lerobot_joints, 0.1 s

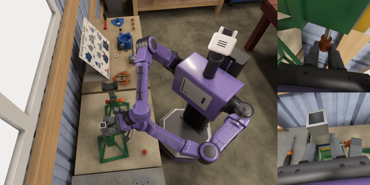R joints 144 10 44 91 64 80 76, 643 -139 260, 73 -40 -55, -49 -87 0, 30. L joints 86 8 92 81 -143 -27 -21, 605 -221 186, 58 -79 -20, 19 -11 98, 25. Torso joints 605. Base. Camera 743 238 1114, -35 -43 -83, -75 66 -3
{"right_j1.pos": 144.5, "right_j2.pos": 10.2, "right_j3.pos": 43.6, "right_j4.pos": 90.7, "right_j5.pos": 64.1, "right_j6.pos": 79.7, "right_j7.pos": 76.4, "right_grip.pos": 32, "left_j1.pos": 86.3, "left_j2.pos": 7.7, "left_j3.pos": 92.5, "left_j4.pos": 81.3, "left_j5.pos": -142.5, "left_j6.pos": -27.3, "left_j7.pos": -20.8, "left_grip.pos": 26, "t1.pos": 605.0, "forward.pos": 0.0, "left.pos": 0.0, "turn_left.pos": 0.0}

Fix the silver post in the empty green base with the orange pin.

{"right_j1.pos": 144.7, "right_j2.pos": 10.2, "right_j3.pos": 43.6, "right_j4.pos": 91.0, "right_j5.pos": 64.0, "right_j6.pos": 79.8, "right_j7.pos": 76.7, "right_grip.pos": 21, "left_j1.pos": 86.7, "left_j2.pos": 9.0, "left_j3.pos": 92.1, "left_j4.pos": 82.0, "left_j5.pos": -142.1, "left_j6.pos": -26.4, "left_j7.pos": -21.3, "left_grip.pos": 0, "t1.pos": 605.2, "forward.pos": 0.1, "left.pos": 0.0, "turn_left.pos": 0.0}
